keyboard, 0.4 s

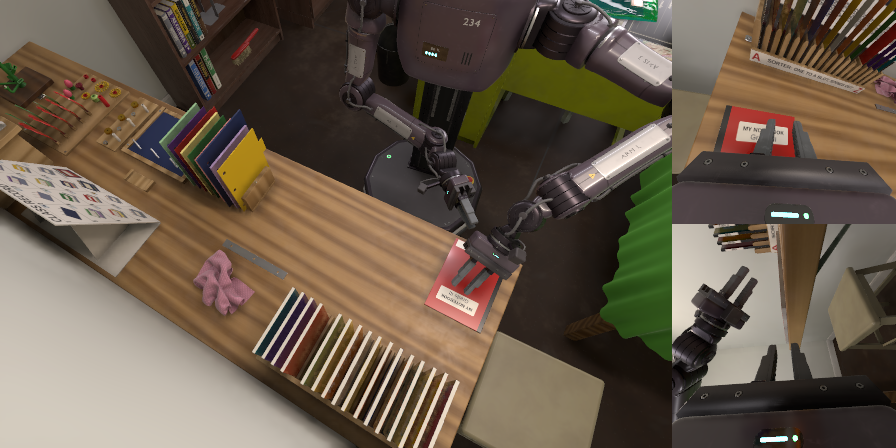R 300 942 444, 26 0 -97, 1 100 0, 20. L 230 865 247, -58 63 -52, -80 -30 52, 24. Base. Camera 950, -7 90 43, 100 8 0

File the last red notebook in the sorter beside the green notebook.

L> d14 f16 w26 i6 e1
